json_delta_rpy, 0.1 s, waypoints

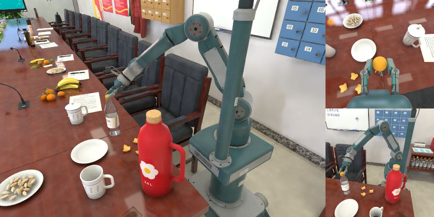R 451 439 233, 13 76 -64, 99 -17 0, 32. Base. Camera -476 666 694, 74 -43 -51, -51 -86 -2

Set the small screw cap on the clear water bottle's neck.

{"arm": {"position": {"x": -0.2, "y": -1.1, "z": -2.3}, "rotation": {"roll": -0.2, "pitch": 0.0, "yaw": 0.0}, "grip": 0.31}, "base": {"forward": -0.2, "left": -0.1, "turn_left": 0.0}}
